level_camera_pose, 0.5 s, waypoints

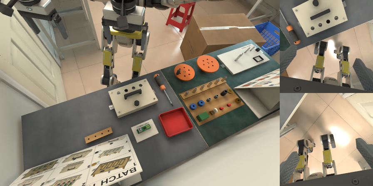R -337 382 471, 0 100 0, -98 0 21, 110. L -33 343 386, 0 100 0, -98 0 21, 110. Base. Camera 1451, 4 88 48, 100 -5 0
R416595368500600500402500521110 L492586347500600500402500521110 B500500500

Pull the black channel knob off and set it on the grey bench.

R415596367500600500402500521110 L491586346500600500402500521110 B605500500
